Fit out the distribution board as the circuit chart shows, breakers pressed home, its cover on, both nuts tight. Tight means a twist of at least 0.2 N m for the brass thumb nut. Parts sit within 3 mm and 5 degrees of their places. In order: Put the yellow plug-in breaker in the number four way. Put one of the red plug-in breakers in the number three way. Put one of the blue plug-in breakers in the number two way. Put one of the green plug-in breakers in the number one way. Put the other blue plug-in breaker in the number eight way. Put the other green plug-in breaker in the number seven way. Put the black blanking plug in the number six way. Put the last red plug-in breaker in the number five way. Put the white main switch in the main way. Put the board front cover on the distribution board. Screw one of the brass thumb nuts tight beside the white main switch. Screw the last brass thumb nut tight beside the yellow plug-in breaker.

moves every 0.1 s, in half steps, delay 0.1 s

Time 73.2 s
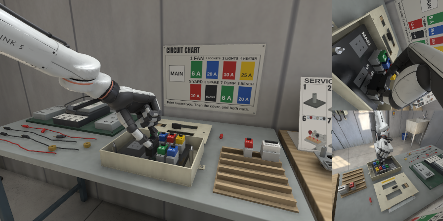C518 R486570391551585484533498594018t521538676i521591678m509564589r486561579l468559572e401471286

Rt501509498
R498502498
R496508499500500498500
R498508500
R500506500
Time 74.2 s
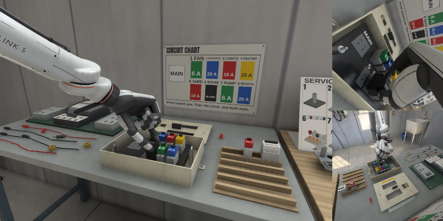C518 R487573391552584484533498594018t521538676i521591678m509564589r486561579l468559572e402471287

R504502501
R502504498t501510498i502490497
R498506498t502512498i502488497
Rt502515497i502486496
R498506498t503517496i503485496
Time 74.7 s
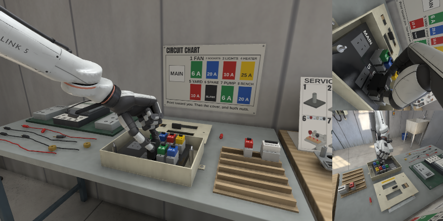C518 R487573391552584484533498594018t520538676i522590678m509564589r486561579l468559572e402471288

Rt503519496i503483495
Rt503520495i503480494
hold
R498498498t504520495
R498492498500500500500
R500492498
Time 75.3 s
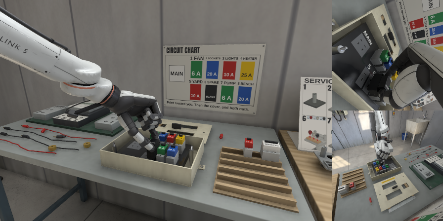C518 R487573391552584484533498594017t520539676i521590678m509564589r486561579l468559572e402471287

R500494500t501514496i502487496
Rt501509498i501492498
hold
R498500498
R496502498498500498500
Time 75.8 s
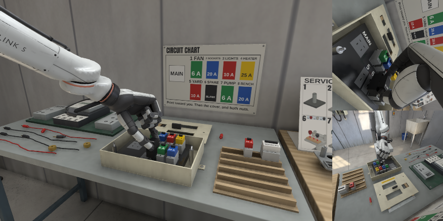C518 R487572391552584484533498594018t521539676i521591678m509564589r486561579l468559572e402471287

R496504498499500494500
R500504498
R504504499
R506504499
R504502501
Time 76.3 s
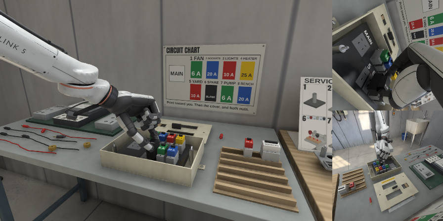C518 R487573391554582484533497594018t521539676i521591678m509564589r486561579l468559572e402471287

R502504500t501510498i501490498
R500508498t502512497i502488497
Rt503514497i502486496
R498506498t504516496i503484495
Rt504518496i503482495
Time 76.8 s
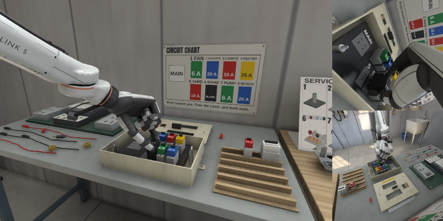C518 R487573391554582484533497594017t519539676i521590678m509564589r486561579l468559572e402471288

Rt504521495i503481494
R500506498
R498500498t504520495
R498492498
hold
Rt502514497i502487497
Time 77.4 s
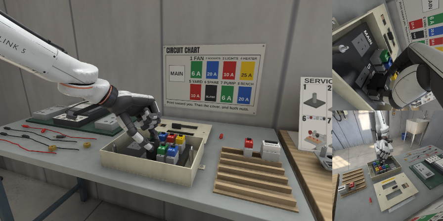C518 R487572391554582484533497594017t521539676i521590678m509564589r486561579l468559572e402471287

Rt501509498i501492498
R500498500
hold
R498500500498502500500
R498502500496504498500
R500502500496502498500
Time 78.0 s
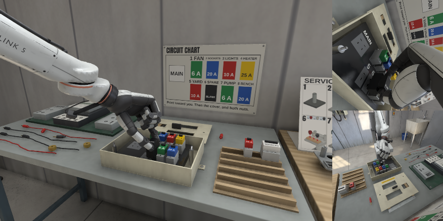C518 R487572391554582483533498594018t521539676i521591678m509564589r486561579l468559572e402471287

R502502500
R504502501
R506502501
R506502501
R504502501t502511497i502489497
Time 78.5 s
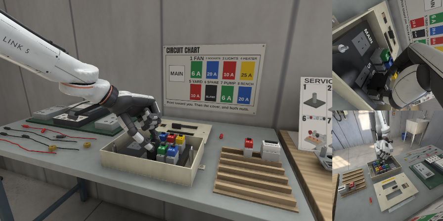C518 R487573391555581481534499594018t521539676i521591678m509564589r486561579l468559572e403471289

R502504500t502514497i502487497
R498506498t503516496i502486496
R498506498t503518496i502484495
Rt502516497i502486496
Rt501510498i501492498
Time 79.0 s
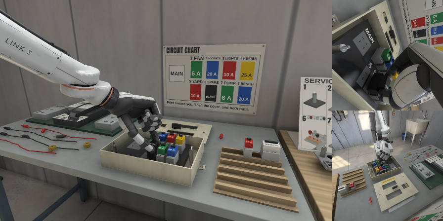C518 R487574391555582481534499594017t520538676i522590678m509564589r486561579l468559572e403471290

Rt502510498
R500500500t502509498i501493498
R500506500502500498500t502507499i501494499
R498516498504500499500r500500501l501500501
R500522498504500499500t502508498i501493498
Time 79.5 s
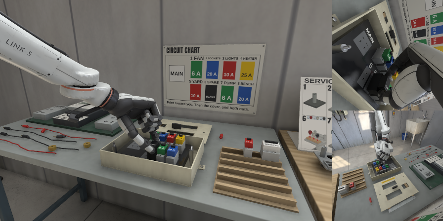C518 R487575391555581481534498594018t520538677i522591678m509564589r486561579l468559572e403471290

R502522498t501507499i500495499
R504530499t503508499m500500501
R506534497i501493498
R508534497t504509499i501492498
R508532497t504510499r500500499
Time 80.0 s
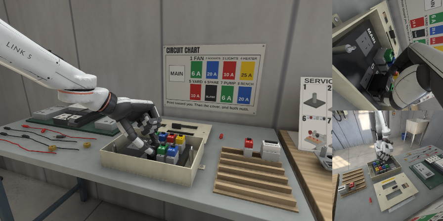C518 R487577391556581482535496594018t517537676i522590678m509564589r486561580l469559573e404470291

R506520497t505511498i502491498
R504508497
R502500496i501491498m500500499
R502492498
R502492498
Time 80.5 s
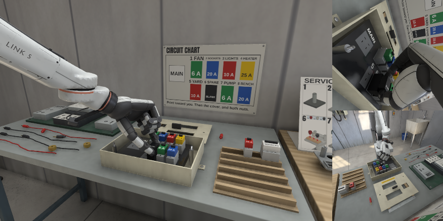C518 R487577391556581482535497594018t519537676i522590678m509564589r486561580l469559572e404471290

hold
Rt500510498
hold
Rt500508499i501493499
R500498498t500503500i500498500
R500496498t500499500i500501500
R502474498
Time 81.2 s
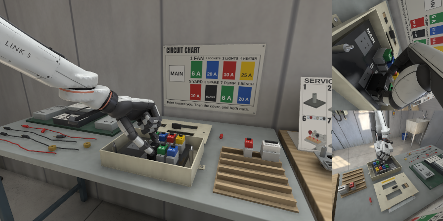C518 R487576391555581482534497594019t521537677i522590679m510564588r486561580l469559572e403471290

R508448499t500498499i500502499
R532440502t500498500i500502500
R560444504500500502500t500495500i500509500m500498504r500498503l501498503
R584468507t501491500i500512500m500499506r500496505l501496504
R598488508t501494500m500497511r500497508l501498507
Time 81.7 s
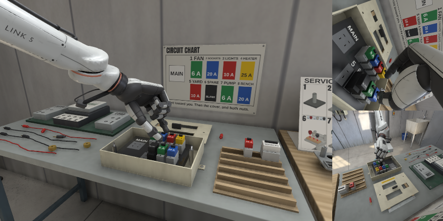C518 R496563392555582483534497594026t520532676i522597678m510562591r486560581l469558574e402471288

R608500510t501498500m499499510l501499505
R606500509500500500500t500501500m499500509
R604498509r500500503l500500502
R604498509m500501503r500500503l500500502
R606500507r500500503l501500502
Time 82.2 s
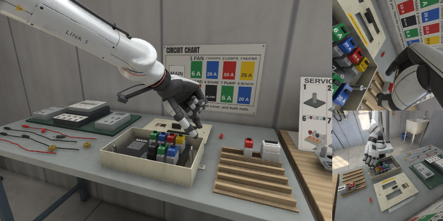C518 R525563396553583482534498594033t521528676i522604678m509561604r486557589l469556581e415472303

R608500508r500500503l501500503
R608498508500498498500m500500501r500500503
R606498509l500500502
R604500509
R598506508502500498500
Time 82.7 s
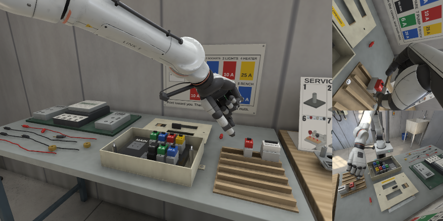C518 R554563399553583482534499594033t521528676i522604678m509562605r486557594l470556584e433478315

R572518505
R544528502500500498500
R518518502
R504506501
hold
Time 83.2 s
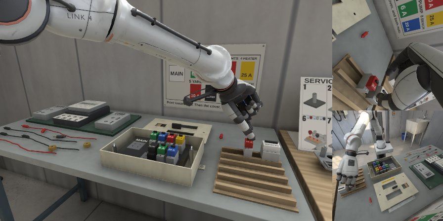C518 R569567400553583482534499594033t521528676i522604678m509562605r486557594l469555585e446486321

hold
hold
hold
R496498499
hold
R496498499
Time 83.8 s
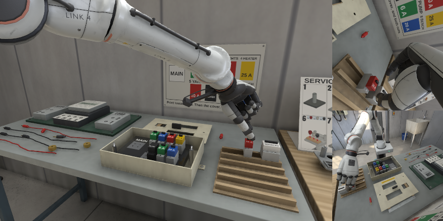C518 R568567400553583483534498594033t521528676i522604678m509562605r486557594l469555585e445486321

hold
hold
hold
R500524498t500505500i499496500
R500548498
R498550498i500496500
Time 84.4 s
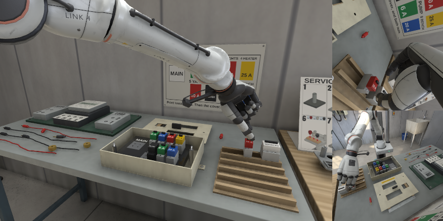C518 R568569400553583483534498594032t521529676i522604678m509562605r486557594l469555585e446486321

R498532498t500503500i500495500
R498516498t500503500i500495500
Rt500503500i500495500
Rt500503500i500495500
Rt500504500i500495500
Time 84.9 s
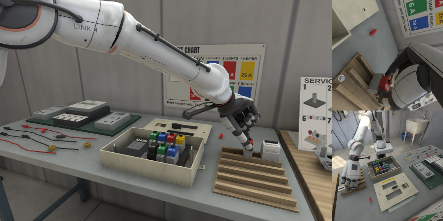C518 R568578400553583482534498594023t521535676i522597678m509562605r486557594l469555585e447488322

Ri500495500
Rt500504500i500499500
Rt500504500
Rt500503499i500494498m500500499r500500499
Rt501510497i501485496m500500496r500500496l501501497
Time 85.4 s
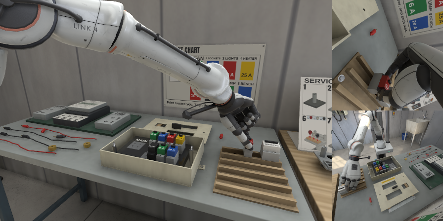C518 R568577400553583482534498594017t521540677i522594679m509562606r486557594l469555585e447488322

R498494498t502517495i503479494m500499495l501501496
R498472498t502519495m500500495r500500496
R498444500t501516496i502484496m500500495r500500496l501501496
R494422499t501518495i502482495m500500496r500500496
R486416498t501516496i502484495m500500496r500501496l501501497
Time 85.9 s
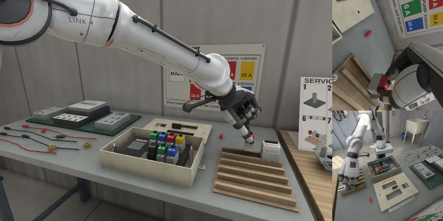C518 R568570400553583483534498594016t521539676i522591678m509562598r486557588l470557579e446487321

R462424495t502518496i503482495m500500496r500501496l500501497
R434442494t502519495i503481494m500500496r500501496l500501497
R410466493m500500496r499501496l500501497
R398486493m500501496r499501497l500501497
R394500493500498502500r499502498
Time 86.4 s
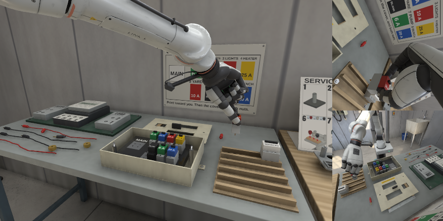C518 R553554399554583483534497594016t521539676i522591678m509562592r486559582l470559574e434479315

R392500492m500502498r500502498
R394500491
R390500492
R392500492
R394500493
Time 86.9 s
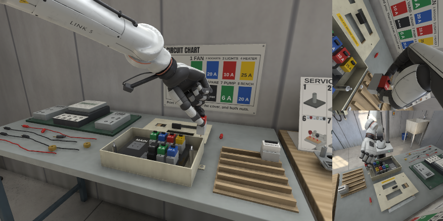C518 R524554397554583484533497594017t521540676i522591678m509564589r486560580l469559572e415472303

R394502493
R392500492
R392502492
R394502493499500504500
R400512493
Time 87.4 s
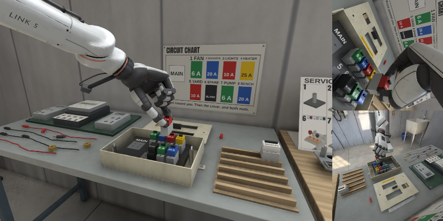C518 R495555395554583484533497594017t521540676i522591678m509564589r486560580l469559572e403471289

R414524493
R444546497
R472560498
R490564501
R496552499
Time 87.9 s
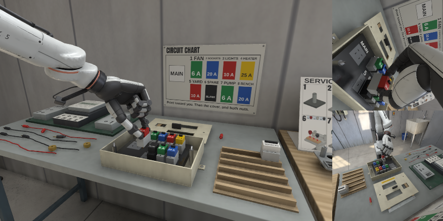C518 R479565393553583483533498594017t522540676i522591678m509564589r486560580l469559572e400471282

R498528500
hold
hold
R500498498
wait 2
R502498498
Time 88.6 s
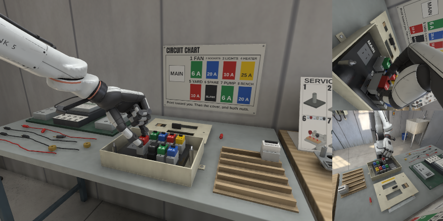C518 R478570394553583483533498594017t522540676i522591678m509564589r486560580l469559572e402471285

hold
R502500498
hold
hold
hold
R498502500500502500500
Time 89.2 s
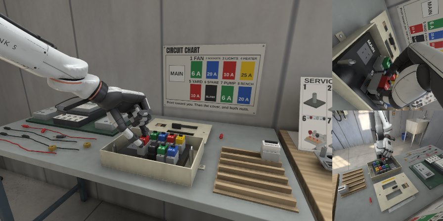C518 R479571393553583483533498594017t522540676i522591678m509564589r486560580l469559572e402471285

R498508502498504500500
R500508502
R500504500
R502502498
R504502499
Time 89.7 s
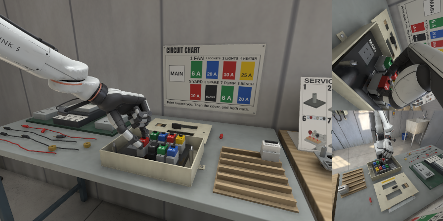C518 R478572394553583481535499594017t522540676i522591678m509564589r486560580l469559572e402471287

R506502501
R504502501
R502504500
R500506498
hold
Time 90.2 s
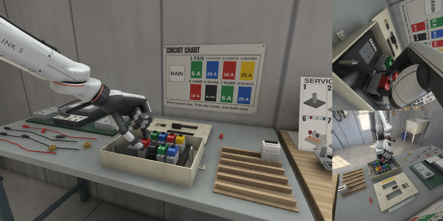C518 R479574394552583481535499594017t521539676i522591678m509564589r486560580l469559572e403471288

hold
R498498500
hold
R500500498t501517495i502483495r499501499
R500506498502500498500t501515496i502486496
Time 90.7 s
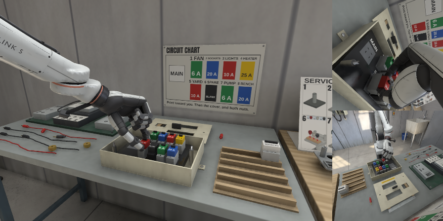C518 R479574394553583481534499594017t521539676i522591678m509564589r486560580l469559572e403471288

R500514498504500499500t501513497i502487497
R500522498t501512497i502489497
R502524498t501511498
R504530499t502510498i501490497
R506536497t503509499
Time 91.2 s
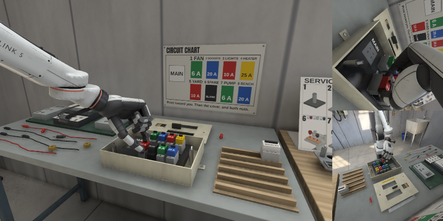C518 R479577394554583483535497594017t518539676i521591678m509564589r485561579l469559572e403470289

R506534497
Ri501491498
R504522497500498502500i501492498
R502508496
R502500496
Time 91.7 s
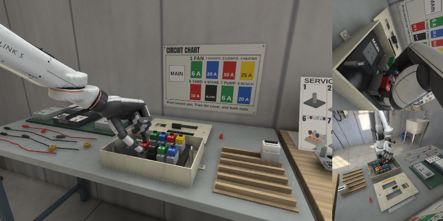C518 R479577394554583483535497593018t518539676i521591677m509564589r485561579l469559572e404471290

R502494498
R502494498t503508498
R502494498
Rt501508498
hold
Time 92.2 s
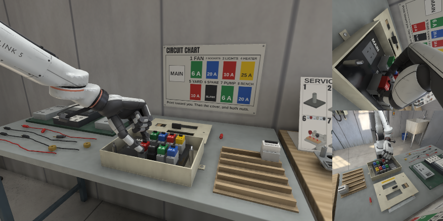C518 R479576394553583483534497594018t520539676i522591678m509564589r485561579l469559572e403471288

Rt500506499i501493499
R500498498t500502500i500498500
R500496498t500499500i500501500l500500501
R502474498t500499500i500501500l500500501
R508448499t500498500i500502500l501500500
R533438498t500498500i500502500l501500500
R561448498t500494500i500507500m500498504r500498503l501498503
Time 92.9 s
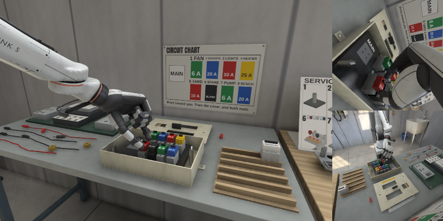C518 R480570394554583484534497594021t520537676i522593678m509564589r485561579l469559573e402471286

R587468499t501492500i500510500m500498508r500499505l500499504
R601488499t501494500m500499508r501496507l501497507
R605500497498500498500i500505500m500500509r500498508l501499504
R605500497m499500508r500500505
R607500498m499500506r500500506l501500502
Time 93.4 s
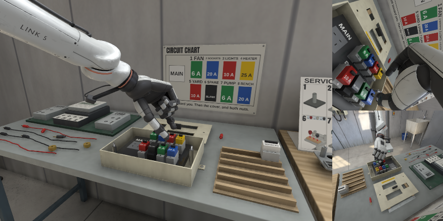C518 R503563394553583483534498594033t521529676i522604678m509562599r486557587l469556579e406471293

R605498497r500500503l500500502
R607498498m500500502r500500503l500500502
R605500497r500500502l500500502
R605500497l501500502
R605500499500500498500
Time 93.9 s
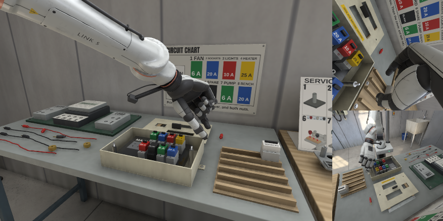C518 R532563394553583483534498594034t521528676i522605678m509562605r486557593l469557582e420473306

R607500500l501499501
R603500497l500499501
R603500497501500496500
R601500499
R601502499l501500501
